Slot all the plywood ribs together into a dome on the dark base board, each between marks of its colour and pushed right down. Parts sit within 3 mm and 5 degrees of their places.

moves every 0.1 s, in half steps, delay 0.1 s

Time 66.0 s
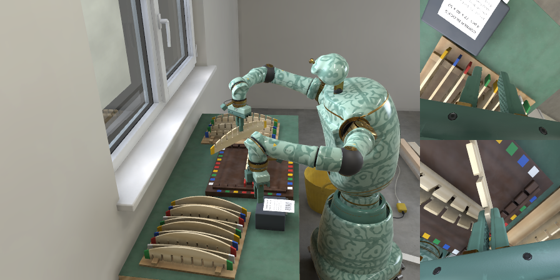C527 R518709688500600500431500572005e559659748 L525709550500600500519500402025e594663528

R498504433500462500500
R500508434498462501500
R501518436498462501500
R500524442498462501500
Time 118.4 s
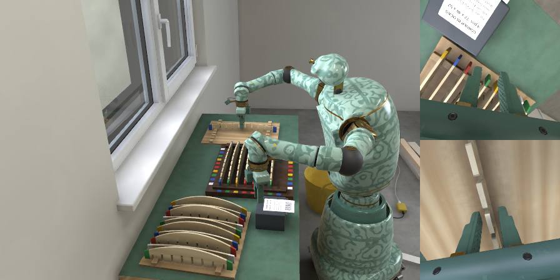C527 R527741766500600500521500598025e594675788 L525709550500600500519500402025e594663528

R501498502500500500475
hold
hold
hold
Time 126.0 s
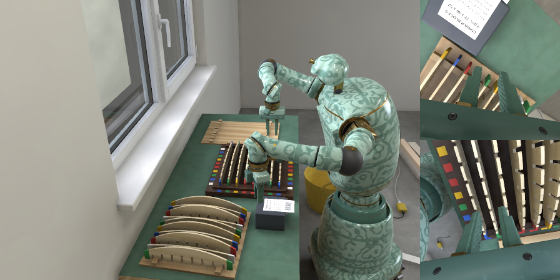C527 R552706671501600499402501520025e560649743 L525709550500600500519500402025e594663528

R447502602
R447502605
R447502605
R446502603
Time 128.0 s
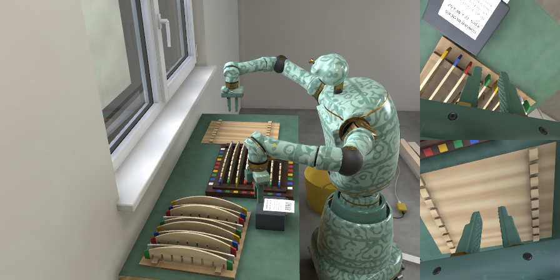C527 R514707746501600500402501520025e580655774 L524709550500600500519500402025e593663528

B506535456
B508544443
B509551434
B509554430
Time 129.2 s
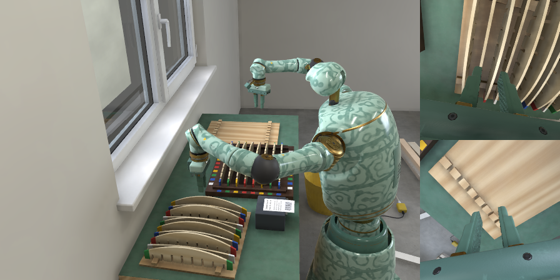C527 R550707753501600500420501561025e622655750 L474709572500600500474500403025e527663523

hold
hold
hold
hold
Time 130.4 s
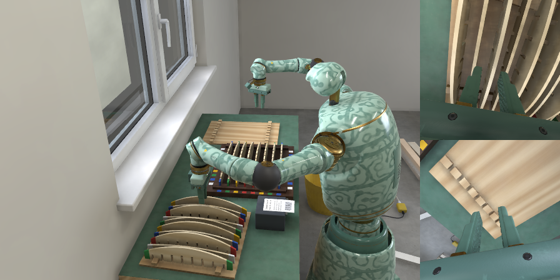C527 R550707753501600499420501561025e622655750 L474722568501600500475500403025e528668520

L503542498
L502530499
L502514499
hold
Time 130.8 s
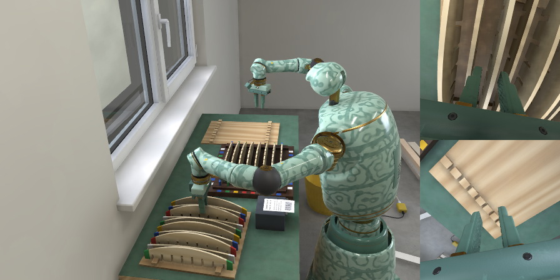C527 R550707753501600499420501561025e622655750 L474731568500600500475500403025e528671519

hold
L500498500500500500475
hold
hold
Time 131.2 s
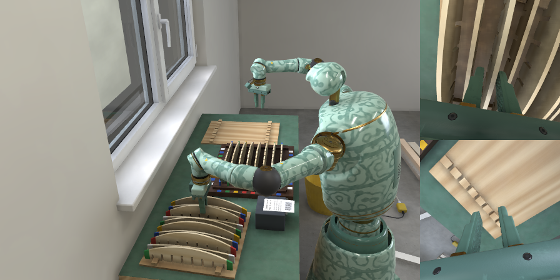C527 R550707753501600499420501561025e622655750 L474731568500600500475500403019e528672519

hold
hold
hold
L501478502
L501454502
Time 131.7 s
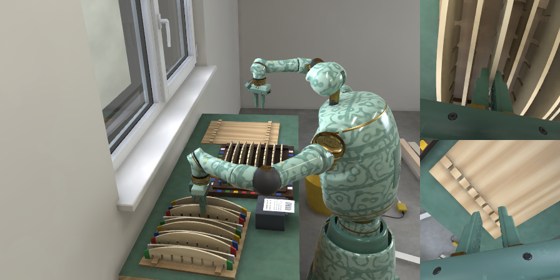C527 R550707753501600499420501561025e622655750 L474731568500600500475500403005e528671519

L501426502
L504408505
L513404523
Re499500498 L526414546e495456519
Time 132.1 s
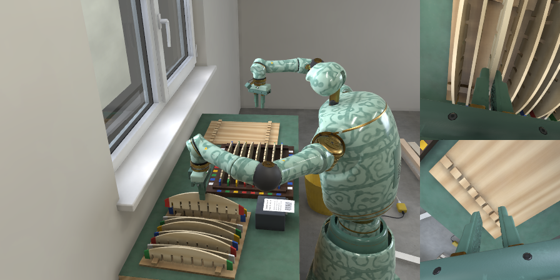C527 R550707753501600500420501561025e622655750 L475715569500600500475500403005e528668519

L541440569500498500500e491458525
L551462585e488464530
L553480591e484468535
L555492594502498499500
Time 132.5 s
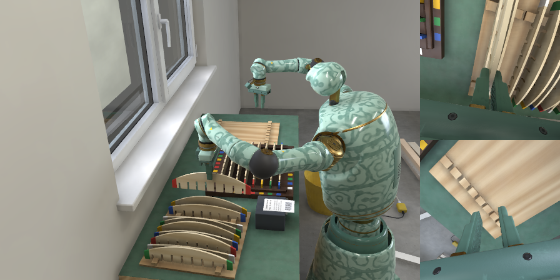C527 R550707753501600500420501561025e622655750 L482704581500600500476500403005e526659524

L557496595
L557498595
L557498595
L557498595502498499500
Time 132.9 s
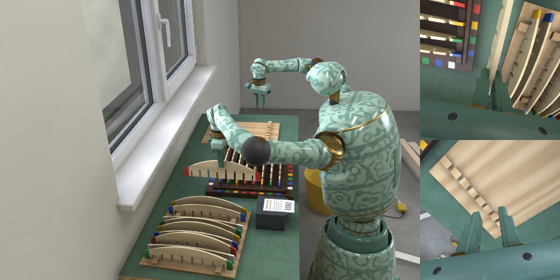C527 R550707753501600500420501561025e622655750 L495703604500600500477500403005e522653534

L558498594
L558500594
L555500594502498499500
L555498597
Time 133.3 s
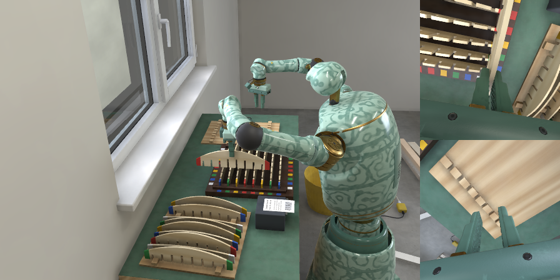C527 R550707753501600500420501561025e622655750 L508703624501600499478500402005e518647549

L557498595
L557498595
L557498595503498500500
L557498595
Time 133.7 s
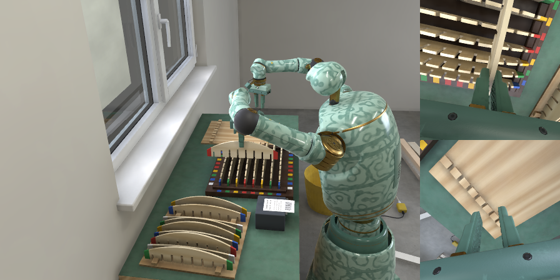C527 R550707753501600500420501561025e622655750 L518703641502600499479500402005e518642569

L549500586
L543502575
L534504557
L524504537
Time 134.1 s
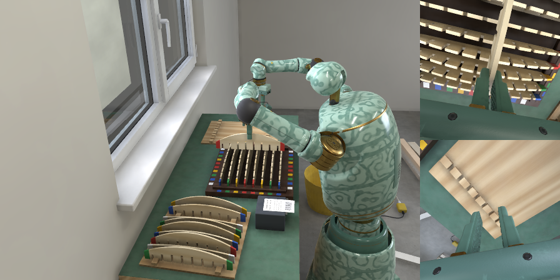C527 R550707754501600500420501561025e622655750 L530703661502600499480500402005e521640587

L512502519
hold
hold
hold
L506500498500498500500
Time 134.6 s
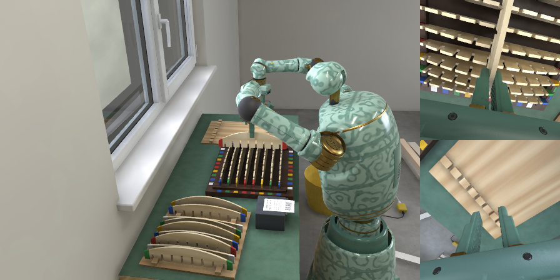C527 R550707753501600499420501561025e622655750 L532704664502600500480501402005e523641592

L512502499
L510506500
L504510499
L502512499
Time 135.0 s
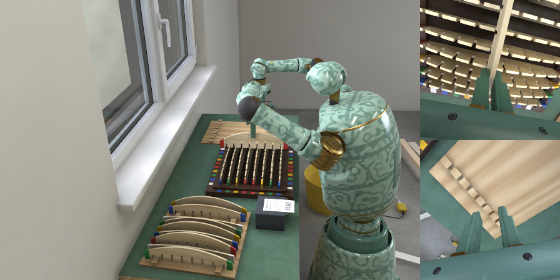C527 R550707753501600499420501561025e622655750 L533705664502600500481501402005e523640592

L500512500
L502516499
L502522499
L502526499
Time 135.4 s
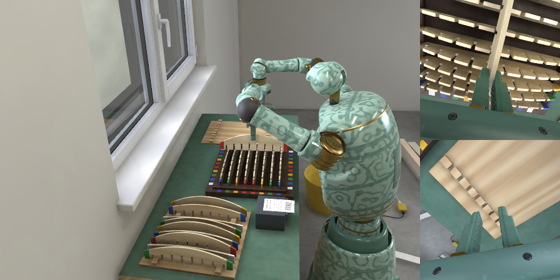C527 R550707753501600499420501561025e622655750 L533708664502600500481500402005e522642593

L502526499
L502526499
L502524499
L502522499
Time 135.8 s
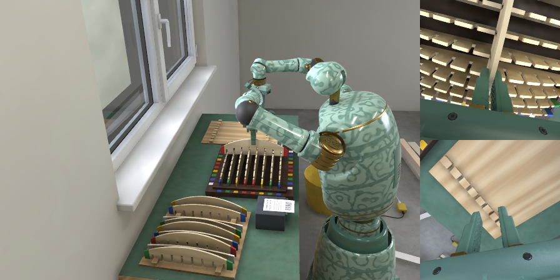C527 R550707753501600499420501561025e622655750 L533713664502600500481500402005e521645593

L502520499
L502524499
L502532499
L503536500
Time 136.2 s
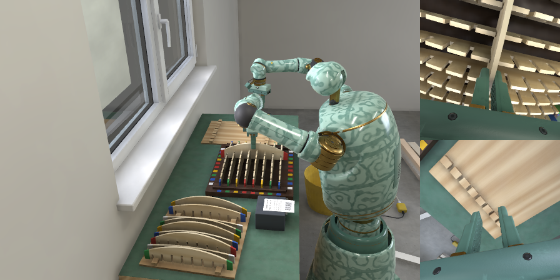C527 R550707753501600499420501561025e622655750 L533719664502600500481500402005e520648594

L502536499
L502526499
L502516499
L502506499
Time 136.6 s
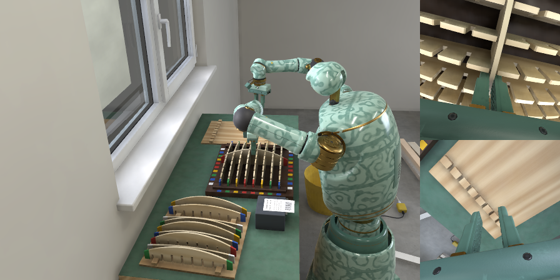C527 R550707753501600499420501561025e622655750 L533727664502600500481500402005e518652595

hold
hold
L502502499
L502500499500500500520
hold
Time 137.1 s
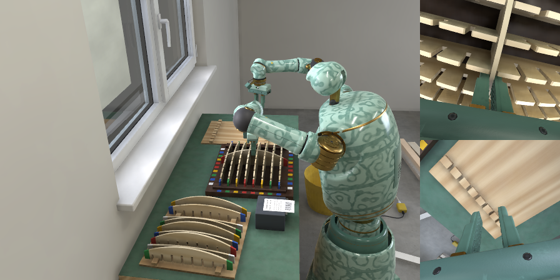C527 R550707753501600499420501561025e622655750 L533727664502600500481501402005e518652595

hold
L500496500
L500492500
L501474502
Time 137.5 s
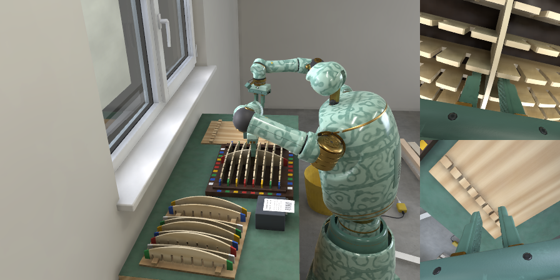C527 R550707753501600499420501561025e622655750 L533727664502600500481500402025e518652595

L502452499
L497426492
L491412482
L478424452
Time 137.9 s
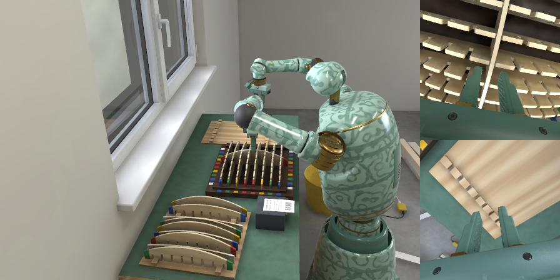C527 R550707754501600499420501561025e622655750 L533718664501600500481501402025e520647593

L463452420
L451478401
L449494398
L450502397
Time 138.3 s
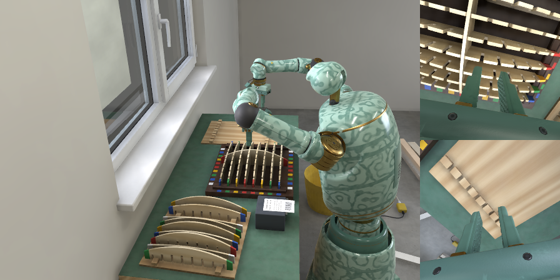C527 R550707753501600499420501561025e622655750 L526706649501600501481501402025e519641577

L450506397497502500500
L450508397
L449508395
L450506394
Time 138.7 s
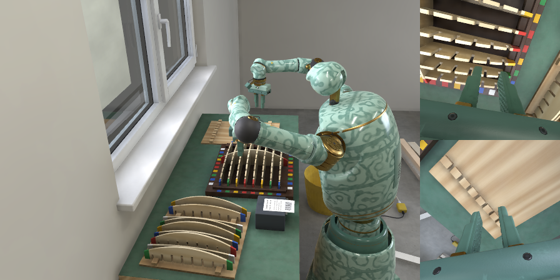C527 R550707753501600499420501561025e622655750 L514707628501600501480501402025e518646555

L452506396497502500500
L450508397
L450508397498502501500
L449508395
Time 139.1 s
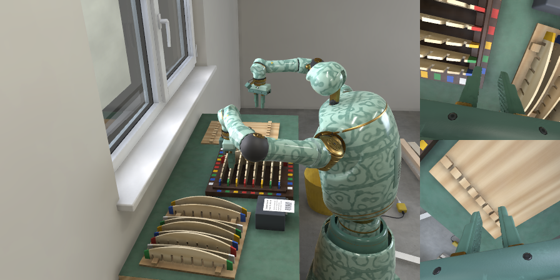C527 R550707753501600499420501561025e622655750 L503708606501600501479501402025e522652535

L449506395
L449506395497502500500
L450508397
L450508397
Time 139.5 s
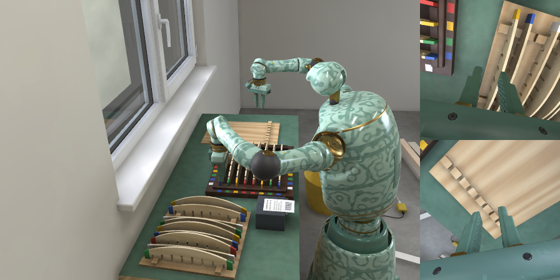C527 R550707753501600499420501561025e622655750 L494709587501600501478501402025e528660521

L449508395
L449508395
L449506395498502501500
L449506395
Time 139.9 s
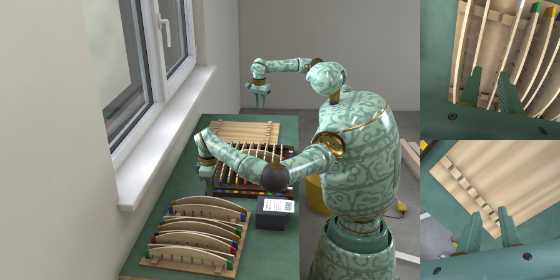C527 R550707753501600499420501561025e622655750 L481710563501600501477501403025e534667514

L450508397
L455506406496500501500
L461506417496502501500
L470504435
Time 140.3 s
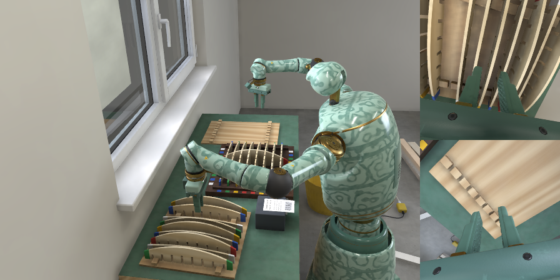C527 R550707753501600499420501561025e622655750 L470712542501600501476501403025e535669512

L480502455
L490502477
L497500492
hold
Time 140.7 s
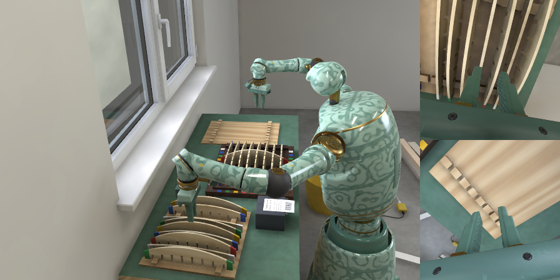C527 R550707753501600499420501561025e622655750 L465712532500600500475501403025e534670513

hold
L499514493
L497532487
L494548482
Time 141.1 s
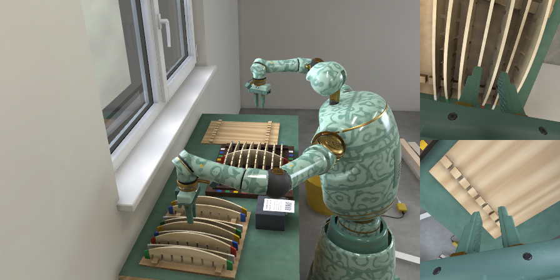C527 R550707753501600499420501561025e622655750 L465714531500600500476500403025e534670513

L494558482
L497556487
L501548494
L502536499
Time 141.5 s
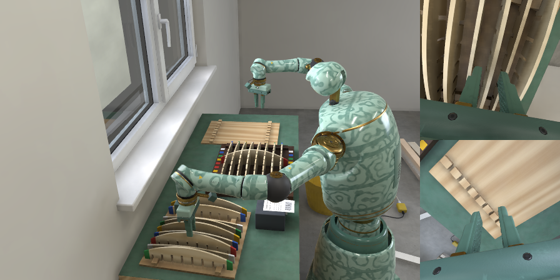C527 R550707753501600499420501561025e622655750 L464726529500600500476500403025e534673512

L502524499
L502512499
hold
hold
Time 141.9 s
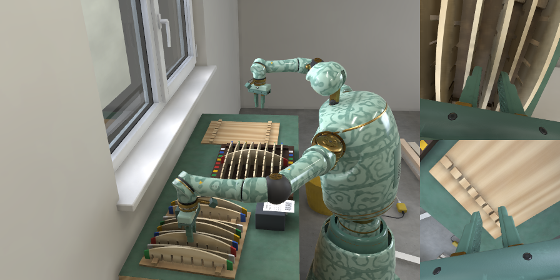C527 R550707753501600499420501561025e622655750 L464731529500600500476500403025e535675512

L500498500500502500475
hold
hold
hold
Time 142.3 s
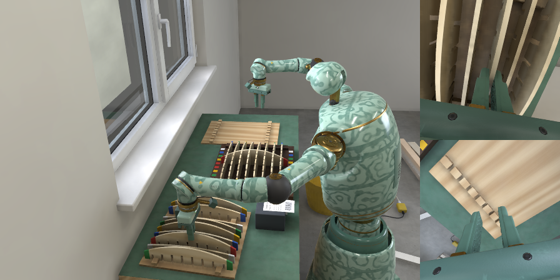C527 R550707753501600499420501561025e622655750 L464731529500600500475500403005e535675512

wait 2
L503476500
L501450502
L501420502
L502402506500498500500
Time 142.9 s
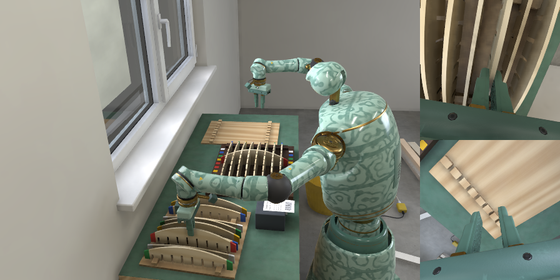C527 R550707753501600499420501561025e622655750 L464724529500600500475500403005e535674512

L515404529
L529418556
L541442579
L549466596
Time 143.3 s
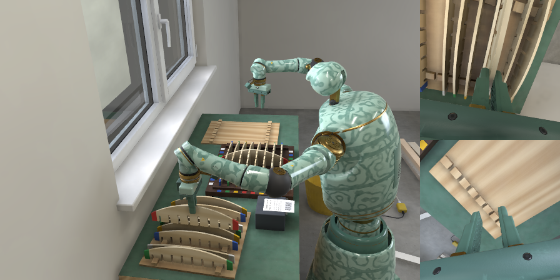C527 R550707753501600499420501561025e622655750 L468705537499600500476500403005e535669512

L554486602502498499500
L555494604
L555498604
L555498604e492466519
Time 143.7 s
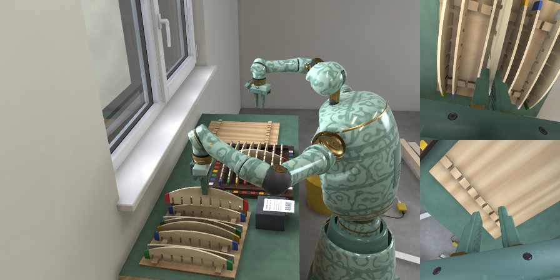C527 R550707753501600499420501561025e622655750 L478703555500600499477499403005e534667513

L555500604502498499500e485458527
L557498603
L556500601
L555500604503500498500
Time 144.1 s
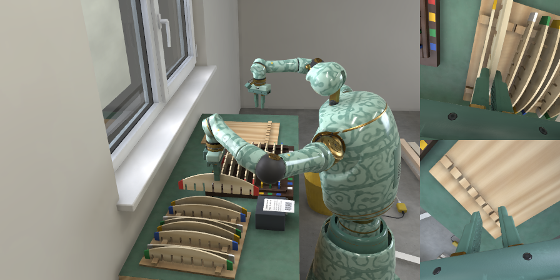C527 R550707753501600499420501561025e622655750 L491702579500600499478499403005e531660518

L555500604503498498500
L557498603
L557498603
L557500603502498499500
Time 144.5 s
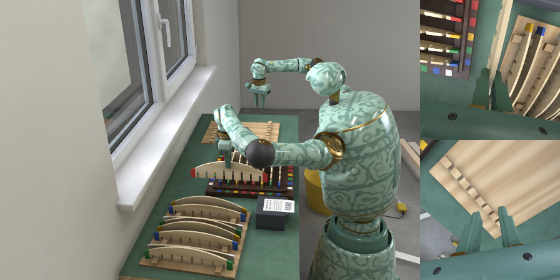C527 R550707753501600500420501561025e622655750 L501702598501600500478500402005e525653530

L554500602
L555500604
L555500604503498500500
L556500601
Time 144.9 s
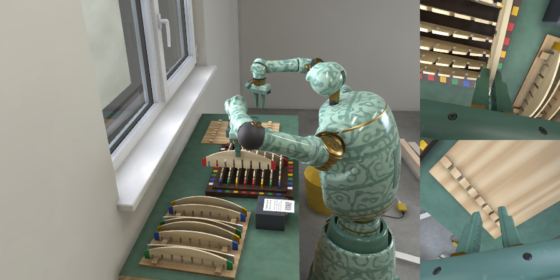C527 R550707753501600500420501561025e622655750 L514703622501600499480499402005e520646548

L557500603
L554500602
L551502595502498499500
L545504581
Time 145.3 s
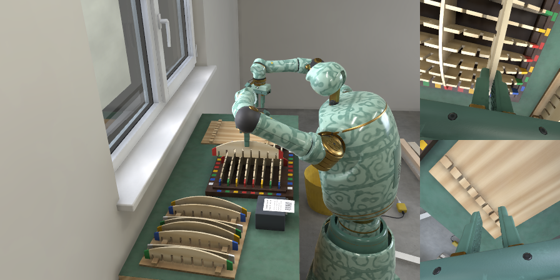C527 R550707754501600500420501561025e622655750 L525703644501600499480500402005e519641569

L534508560
L522512541
L512508521
L505502506
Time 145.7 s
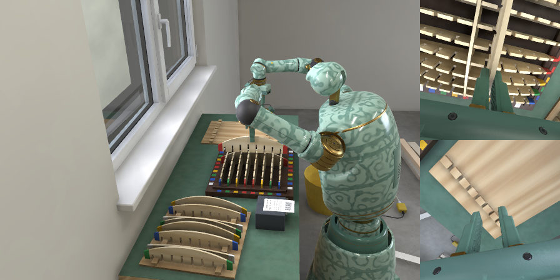C527 R550707753501600500420501561025e622655750 L531705655502600500481500402005e521640583

hold
hold
L502500499500502500500
L500504497
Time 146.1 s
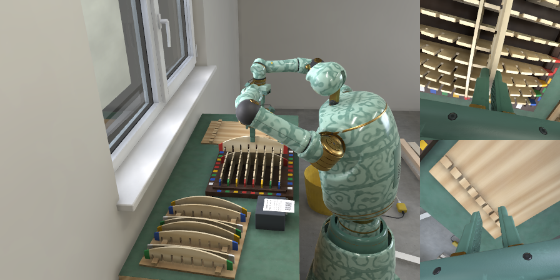C527 R550707753501600499420501561025e622655750 L531705655502600500481500402005e521640584

L502508496
L502512499
L502518499
L502522499
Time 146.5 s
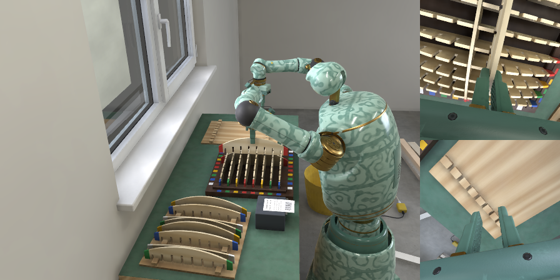C527 R550707753501600499420501561025e622655750 L531707655502600500480500402005e520641584

L502524499
L502526499
L503526500
L500524500
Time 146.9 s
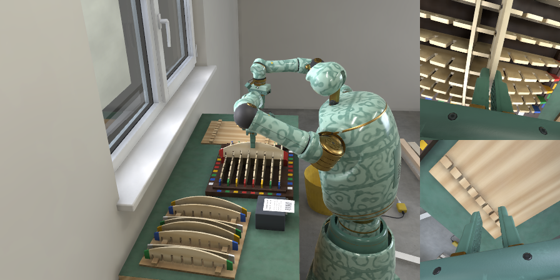C527 R550707753501600499420501561025e622655750 L532712655502600500480500402005e519644584

L502522499
L502520499
L502524499
L502532499
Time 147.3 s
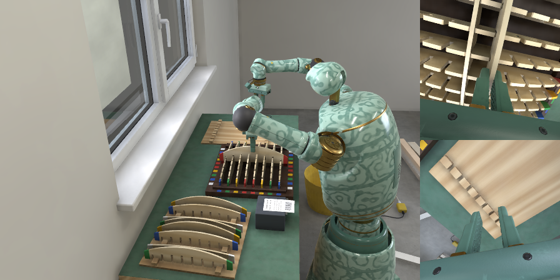C527 R550707753501600499420501561025e622655750 L532717655502600500480500402005e518647585

L502538499
L502536499
L503526500
L502516499
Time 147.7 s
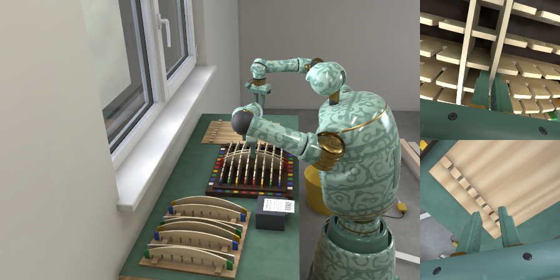C527 R550707753501600499420501561025e622655750 L531726655501600500480500402005e516651586

hold
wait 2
L502502499
L502500499498500501520
hold
